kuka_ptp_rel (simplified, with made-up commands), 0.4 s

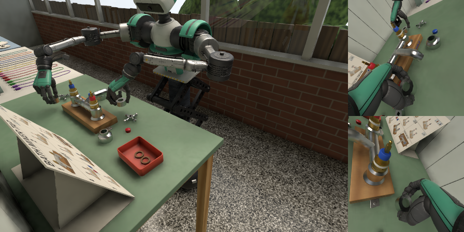R joints 100 39 -86 64 103 -59 -27, 680 -188 906, -1 -1 -100, 67 74 -1, 39, tips 15 19 125, 24 73 125, 6 73 125, -9 40 59, -21 40 54. L joints 93 57 -80 121 70 -62 29, 495 96 906, 0 0 -100, -79 62 0, 39, tips 15 -19 124, 24 -73 126, 7 -73 125, -10 -40 60, -21 -40 54. Torso joints 185. Base. Camera 943 839 1380, -61 -56 -56, -66 75 -4

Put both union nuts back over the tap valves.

R: PTP_REL {A1 6.64, A2 -2.53, A3 3.06, A4 -2.14, A5 3.42, A6 -9.73, A7 -3.57}
R: GRIP(24.4)
R: SET_ring({ring_x -1.0, ring_y 0.9, ring_z -1.4})
R: SET_little({little_x -0.7, little_y 1.7, little_z -2.9})
L: PTP_REL {A1 10.05, A2 -5.99, A3 2.56, A4 -4.23, A5 1.36, A6 -13.18, A7 15.34}
L: GRIP(24.4)
L: SET_ring({ring_x 0.0, ring_y -0.9, ring_z -1.4})
L: SET_little({little_x -0.4, little_y -1.1, little_z -1.2})
SET_torso({t1 -1.4})
